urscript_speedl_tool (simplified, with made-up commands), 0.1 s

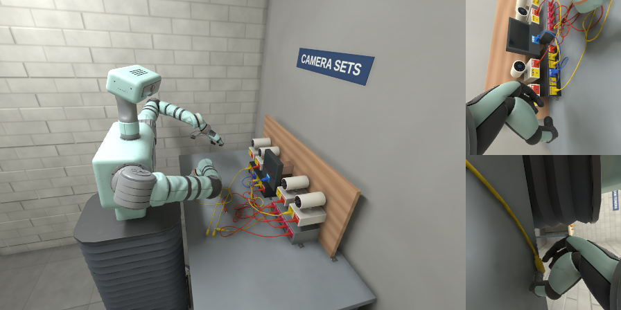R -232 772 974, -26 87 41, -85 0 -53, 11, tips 14 23 91, 15 56 92, 5 36 62. L -64 586 1172, 20 87 44, -91 0 42, 12, tips 14 -22 90, 14 -57 91, 5 -36 63. Base. Camera 779, 2 48 87, 100 -5 0

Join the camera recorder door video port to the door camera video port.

right: speedl(in_tool([0.009, -0.008, 0.019, 0.00, 0.00, 0.00]), a=5)
right: rq_move(243)
right: set_thumb([0.000, 0.000, 0.000])
right: set_index([0.000, 0.000, 0.000])
right: set_middle([0.000, 0.000, 0.000])
left: speedl(in_tool([0.000, 0.000, 0.000, 0.00, 0.00, 0.00]), a=5)
left: rq_move(217)
left: set_thumb([0.000, 0.000, 0.000])
left: set_index([0.000, 0.000, 0.000])
left: set_middle([0.000, 0.000, 0.000])
set_base([0.000, 0.000, 0.00])
